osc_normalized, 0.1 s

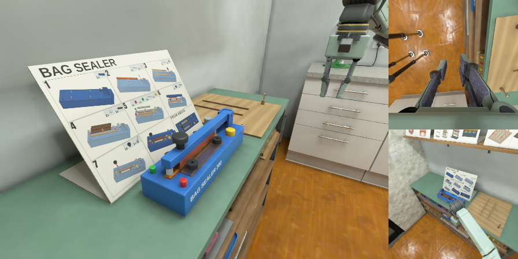R 600 49 168, 0 0 -100, 99 -13 0, 27. Base. Camera 657 745 323, 46 -77 -45, -86 -51 0

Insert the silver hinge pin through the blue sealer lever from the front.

[0.104, -0.113, -0.014, 0.001, 0.002, -0.164, 0.56, 0.000, 0.000, 0.000]
